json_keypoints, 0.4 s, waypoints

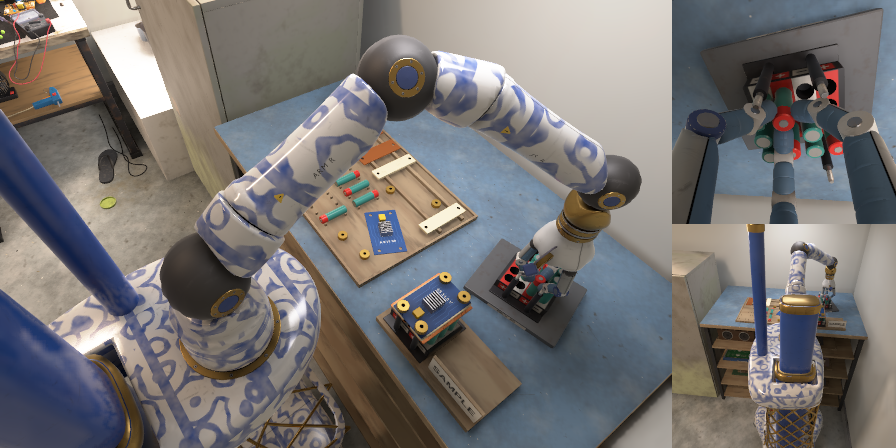R 558 -242 938, 2 -3 -100, 52 85 -2, 15, tips 0 -16 146, 13 8 147, -14 8 146. Base. Camera 16 -317 1597, 38 48 -79, 79 -61 2
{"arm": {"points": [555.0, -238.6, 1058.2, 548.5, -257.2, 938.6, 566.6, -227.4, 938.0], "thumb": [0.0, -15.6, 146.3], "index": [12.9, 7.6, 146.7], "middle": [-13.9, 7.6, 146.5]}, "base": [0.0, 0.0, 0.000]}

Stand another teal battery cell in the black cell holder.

{"arm": {"points": [553.7, -237.9, 1058.2, 545.5, -259.3, 938.6, 567.2, -223.8, 938.0], "thumb": [0.0, -19.4, 146.3], "index": [15.9, 10.1, 146.9], "middle": [-16.3, 8.9, 146.6]}, "base": [0.0, -0.1, 0.000]}
